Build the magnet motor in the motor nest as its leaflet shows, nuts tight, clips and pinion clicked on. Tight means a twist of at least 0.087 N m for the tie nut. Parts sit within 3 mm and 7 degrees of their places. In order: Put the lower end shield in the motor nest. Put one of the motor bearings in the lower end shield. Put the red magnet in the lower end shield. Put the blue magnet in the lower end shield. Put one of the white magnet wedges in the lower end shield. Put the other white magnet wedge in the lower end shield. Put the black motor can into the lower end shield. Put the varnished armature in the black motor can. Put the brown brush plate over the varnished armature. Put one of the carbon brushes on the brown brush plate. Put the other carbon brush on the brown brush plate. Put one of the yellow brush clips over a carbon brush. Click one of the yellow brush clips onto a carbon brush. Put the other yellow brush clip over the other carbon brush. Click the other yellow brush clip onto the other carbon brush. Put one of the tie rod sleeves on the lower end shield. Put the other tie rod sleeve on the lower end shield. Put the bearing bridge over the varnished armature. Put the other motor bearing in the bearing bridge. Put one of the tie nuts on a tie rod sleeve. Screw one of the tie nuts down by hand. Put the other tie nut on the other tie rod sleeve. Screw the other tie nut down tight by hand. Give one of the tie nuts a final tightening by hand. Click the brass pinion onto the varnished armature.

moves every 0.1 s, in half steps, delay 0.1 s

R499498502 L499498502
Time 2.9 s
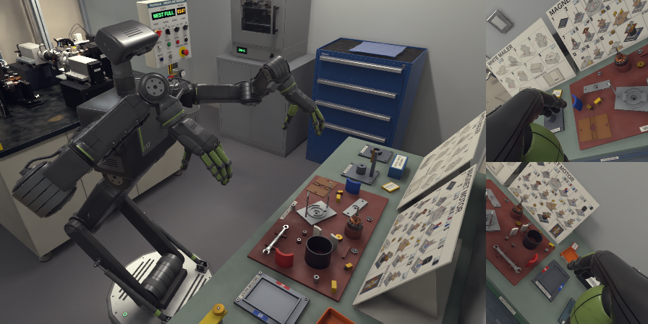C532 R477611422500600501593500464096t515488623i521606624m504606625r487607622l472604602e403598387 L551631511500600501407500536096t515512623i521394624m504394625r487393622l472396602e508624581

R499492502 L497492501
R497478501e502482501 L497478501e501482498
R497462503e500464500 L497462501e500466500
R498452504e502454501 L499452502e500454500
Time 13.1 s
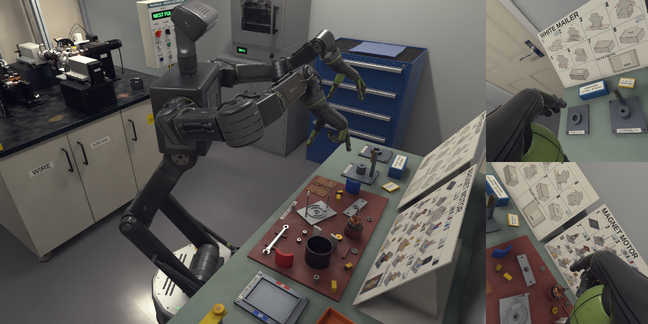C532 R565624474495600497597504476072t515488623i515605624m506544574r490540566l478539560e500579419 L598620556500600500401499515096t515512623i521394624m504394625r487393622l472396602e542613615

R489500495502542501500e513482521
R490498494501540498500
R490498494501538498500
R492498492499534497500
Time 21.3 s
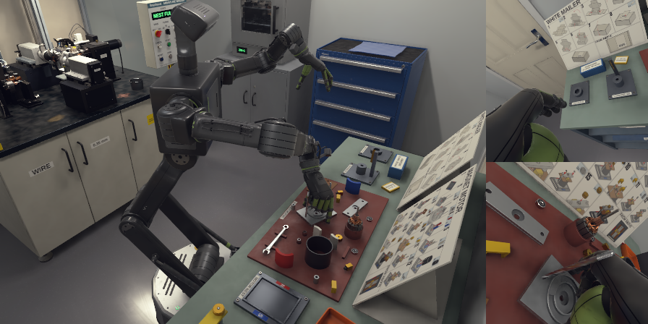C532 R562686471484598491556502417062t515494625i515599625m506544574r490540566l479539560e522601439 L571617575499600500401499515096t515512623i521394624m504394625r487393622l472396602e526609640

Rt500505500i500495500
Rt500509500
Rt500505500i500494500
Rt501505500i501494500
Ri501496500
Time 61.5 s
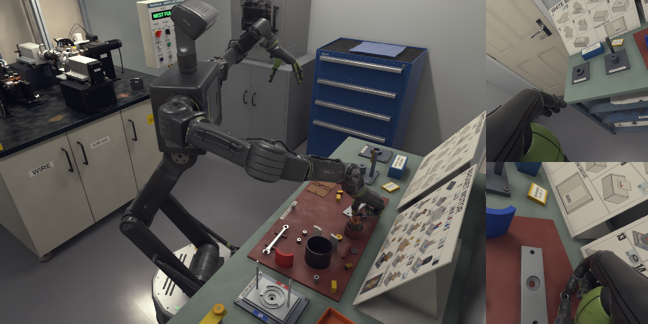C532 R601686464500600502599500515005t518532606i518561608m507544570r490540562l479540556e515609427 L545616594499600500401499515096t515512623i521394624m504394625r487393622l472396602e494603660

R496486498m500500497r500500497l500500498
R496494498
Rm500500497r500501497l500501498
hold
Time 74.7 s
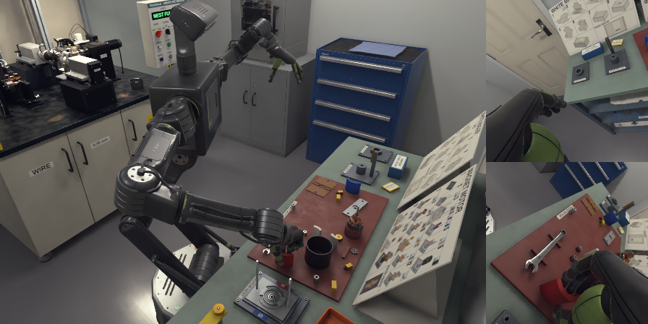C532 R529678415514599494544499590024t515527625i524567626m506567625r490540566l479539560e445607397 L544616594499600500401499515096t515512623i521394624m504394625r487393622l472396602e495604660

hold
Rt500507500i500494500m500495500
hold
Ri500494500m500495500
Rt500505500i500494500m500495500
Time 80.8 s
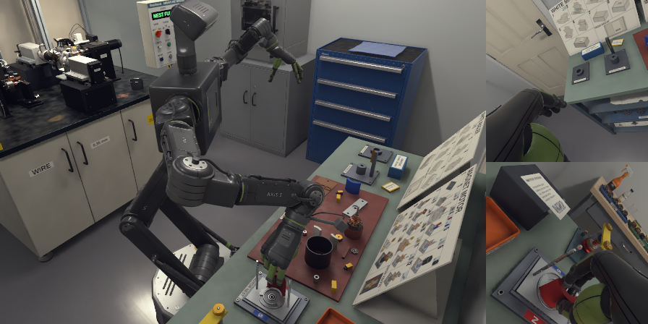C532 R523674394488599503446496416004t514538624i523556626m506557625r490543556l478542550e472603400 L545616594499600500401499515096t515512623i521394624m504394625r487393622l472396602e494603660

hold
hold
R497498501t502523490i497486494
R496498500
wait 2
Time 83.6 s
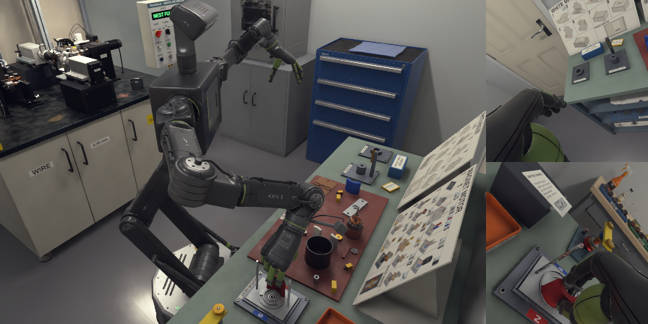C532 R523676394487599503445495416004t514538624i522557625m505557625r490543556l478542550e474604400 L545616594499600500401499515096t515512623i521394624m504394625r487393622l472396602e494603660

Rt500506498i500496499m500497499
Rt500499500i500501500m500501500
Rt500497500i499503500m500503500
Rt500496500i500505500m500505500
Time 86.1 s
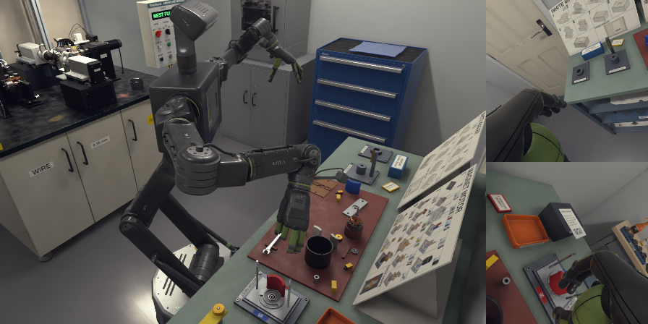C532 R534659410487599498488496401025t515527624i523567626m506567625r490540566l479539560e477598401 L545616594499600500401499515096t515512623i521394624m504394625r487393622l472396602e494603660

R540498560503450499500
R538500559501450498500
R541498558501450498500
R541500558502452501500
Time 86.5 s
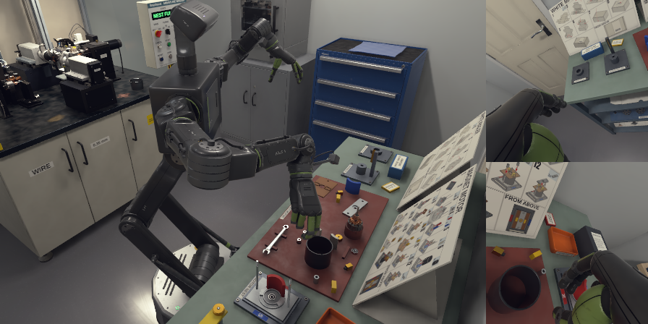C532 R543659423489599494525497403025t515527624i523567626m506567625r490540566l479539560e483596404 L545616594499600500401499515096t515512623i521394624m504394625r487393622l472396602e495604660

R541500558502452501500
R541500558503450499500
R539498557503450499500
R539498557502450501500e522492514
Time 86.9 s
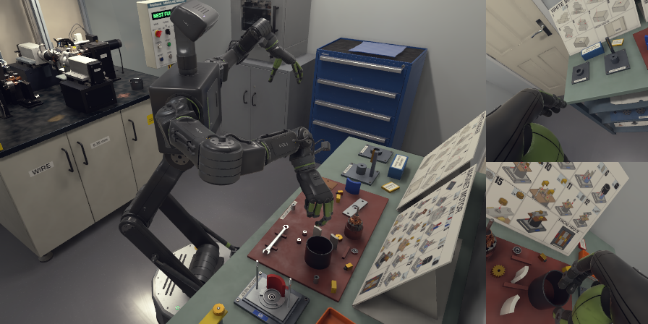C532 R552659435491599491558498419025t515527624i523567626m506567625r490540566l479539560e489596406 L545616594499600500401499515096t515512623i521394624m504394625r487393622l472396602e495604660

R538500559502450501500e522490514
R539500557503450499500e519494512
R539500557503450499500
R541498556501452498500
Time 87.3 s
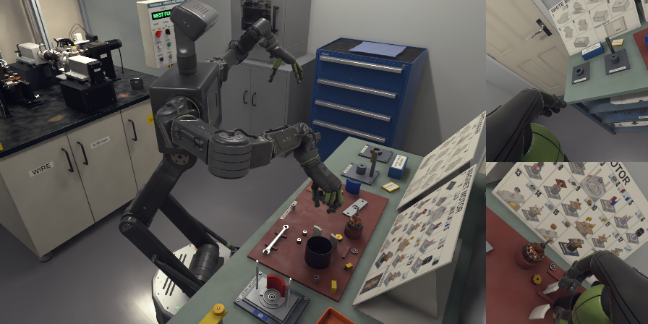C532 R561659448495599489584498446025t515527624i523567626m506567625r490540566l479539560e493594409 L545616594499600500401499515096t515512623i521394624m504394625r487393622l472396602e495604660

R541498556500452500500
R539500557502450501500
R539500557502450501500e520494515
R539498557503450499500
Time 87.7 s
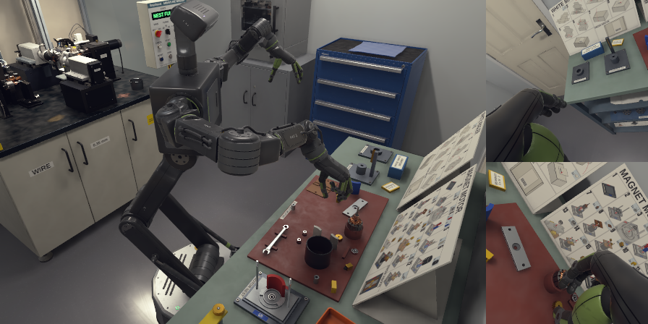C532 R571660460499599488598499480025t515527624i523567626m506567625r490540566l479539560e498594413 L545616594499600500401499515096t515512623i521394624m504394625r487393622l472396602e495604660

R541498556501450498500
R540500556500452500500
R540500556502452501500
R540498556502450501500
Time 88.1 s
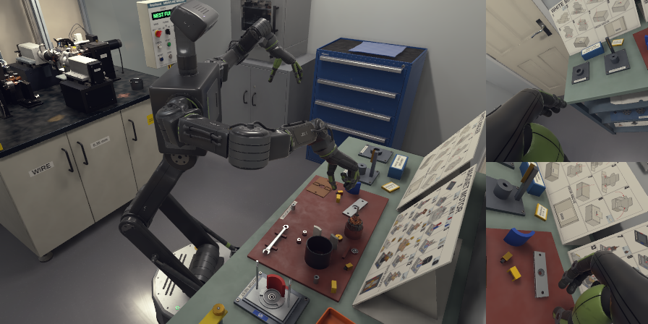C532 R580660473503599488599499517025t515527624i523567626m506567625r490540566l479539560e504594418 L545616594499600500401499515096t515512623i521394624m504394625r487393622l472396602e495604660

R541498556500450500500
R541498556500450500500e535504536
R539502557502450501500e537506541
R540504556501450498500e540522545
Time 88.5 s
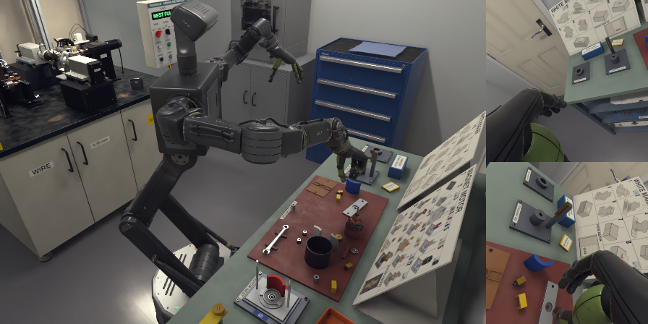C532 R590659486507599490585499552025t515527624i523567626m506567625r490540566l479539560e512595425 L545616594499600500401499515096t515512623i521394624m504394625r487393622l472396602e495604660

R540514556501450498500e539540547
R537528552500452500500
R526542537500464500500
R513548521501480498500
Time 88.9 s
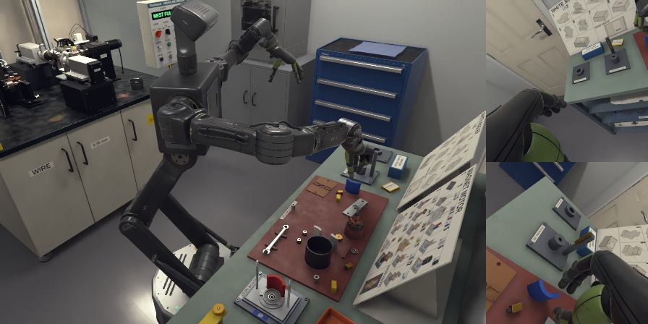C532 R599664498510599493563499578025t515527624i523567626m506567625r490540566l479539560e520602435 L545616594499600500401499515096t515512623i521394624m504394625r487393622l472396602e495604660

R504530506501492498500
hold
hold
hold
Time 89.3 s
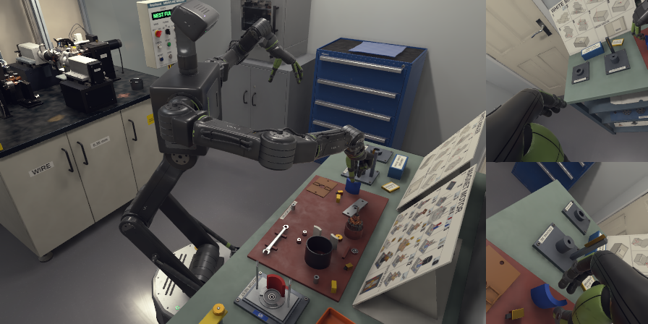C532 R600670499511599494558498581025t515527624i523567626m506567625r490540566l479539560e522608439 L545616594499600500401499515096t515512623i521394624m504394625r487393622l472396602e495604660

hold
hold
R497498497
hold
R497498497
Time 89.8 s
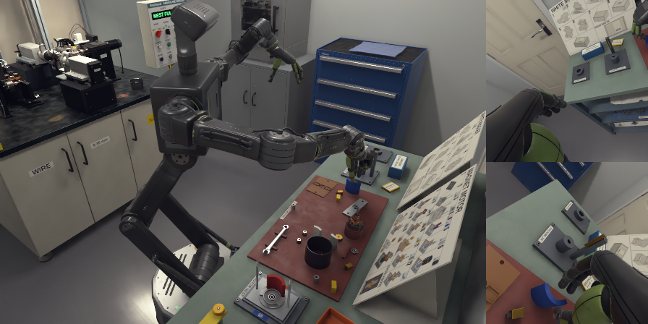C532 R600670499511599494558499581025t515527624i523567626m506567625r490540566l479539560e522608439 L545616594499600500401499515096t515512623i521394624m504394625r487393622l472396602e495604660

hold
hold
R496510498498508499500
R496524500499514497500
R496528500499510497500
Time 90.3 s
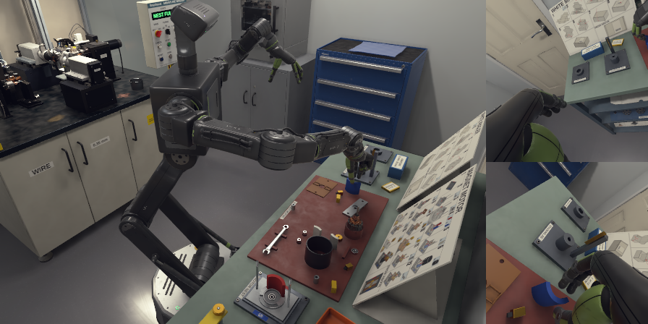C532 R600671499511599493561499579025t515527624i523567626m506567625r490540566l479539560e522608439 L545616594499600500401499515096t515512623i521394624m504394625r487393622l472396602e495604660

R496528498
R496522498500502500500
R497514497e504502506
R499506497
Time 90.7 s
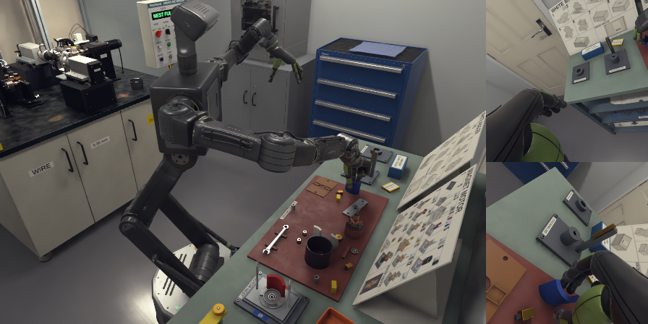C532 R600677499511599492564499577025t515527624i523567626m506567625r490540566l479539560e522610439 L545616594499600500401499515096t515512623i521394624m504394625r487393622l472396602e495604660

hold
hold
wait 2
Rt500505500i500494500m500495500
hold
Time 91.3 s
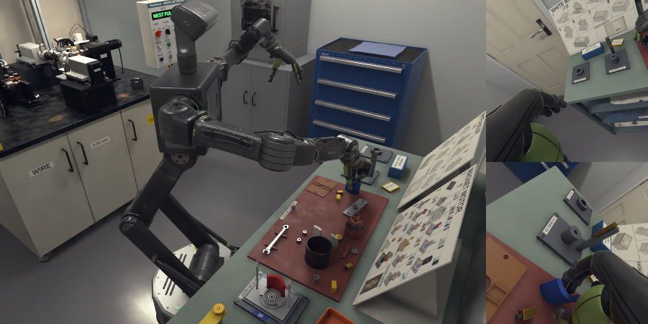C532 R600678499511599492564499577025t515527624i523567626m506567625r490540566l479539560e522610440 L545616594499600500401499515096t515512623i521394624m504394625r487393622l472396602e494604660

Rt500505500i500493499m500495500
Rt500504500i500493499m500495500
Rt500504500i500494500m500495500
Rt500504500m500495500
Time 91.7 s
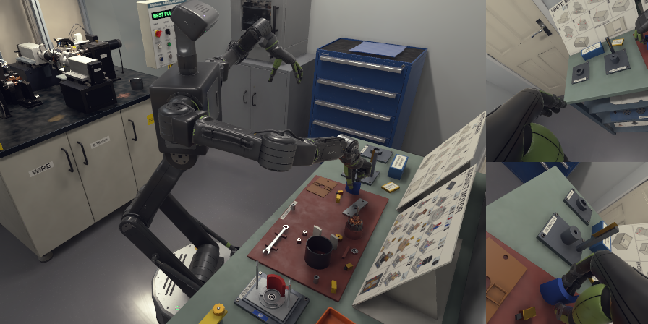C532 R600678499511599492564499577011t515533624i523558625m506560625r490540566l479539560e522610440 L545616594499600500401499515096t515512623i521394624m504394625r487393622l472396602e494604660

Rt500504500i500495500m500495500
Rt500505499i500497499m500498499l500500499
Rt501514495i499493497m499494497r500500497l501501498
Rt503524490i497490495m499491494l501500497
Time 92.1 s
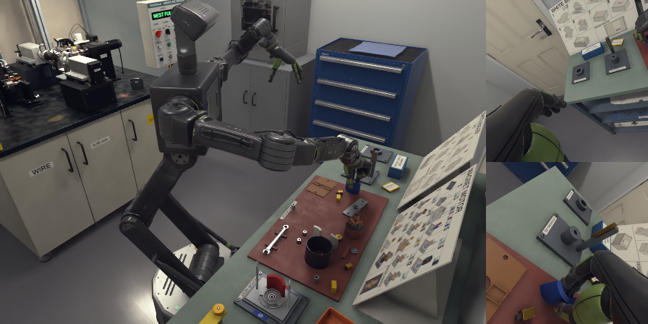C532 R600678499511599492564499577007t515534625i524555626m507557626r490540566l478539560e522610440 L545616594499600500401499515096t515512623i521394624m504394625r487393622l472396602e494604660

R496496498t503524489i497488494m499489494r500500497l501501497
R498490499t503524490i497486494m499488494r500500497
R498486499r500500497l501500498
R498480499r500500497l500500498
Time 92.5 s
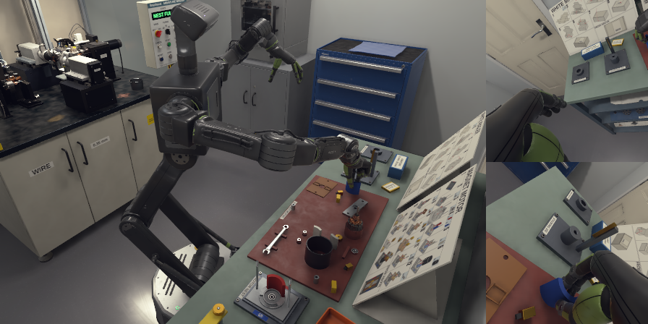C532 R600677499511599492564499577004t515537624i524556625m506556625r490540562l479540556e522610439 L545616594499600500401499515096t515512623i521394624m504394625r487393622l472396602e494604660

R496478498r500500497l500500498
R496482498
Rr500501497l500501498
hold
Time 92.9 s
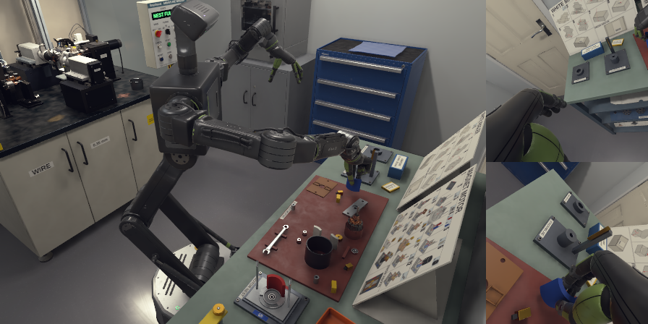C532 R600674499511599492564499577004t515537624i524555625m506556625r490540559l479540554e522608439 L545616594499600500401499515096t515512623i521394624m504394625r487393622l472396602e494604660

hold
R499470497i497485494r499501499l500501498
R495442496
R485418483
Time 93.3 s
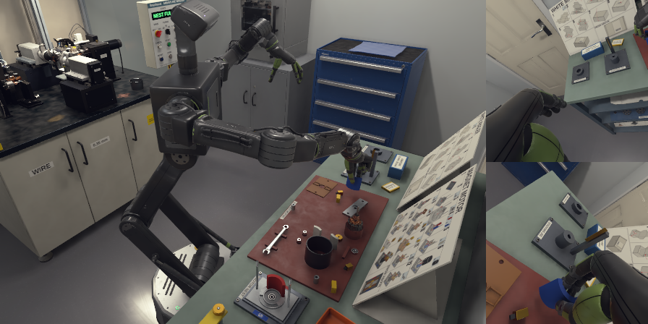C532 R600670499511599492564499577004t515537624i524555626m506556625r490541557l478541552e522607439 L545616594499600500401499515096t515512623i521394624m504394625r487393622l472396602e494604660

R473416467500498500500r500502499e476456464
R457434441e460462444
R443462424502498501500e445480429
R438482415503496499500
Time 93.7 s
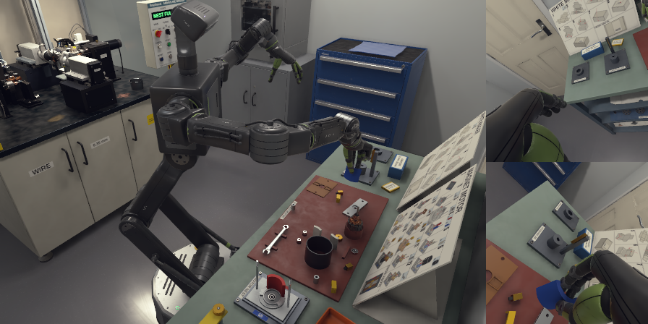C532 R593656490512599492563499578004t515537624i524555626m506556625r490543556l478542551e516599430 L545616594499600500401499515096t515512623i521394624m504394625r487393622l472396602e495604660

R437496413502496501500
R437498413502496501500
R434498414
R434500414502496501500e422508448
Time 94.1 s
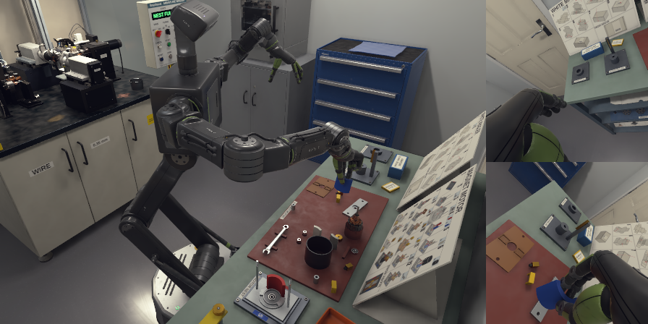C532 R580654472513599494561497579004t515537624i524555626m506556625r490543556l478542551e501599414 L545616594499600500401499515096t515512623i521394624m504394625r487393622l472396602e495604660

R434500414e420508453 Le500498500
R437498413502498501500e419510460
R437496413502496501500m500490495
R436502415
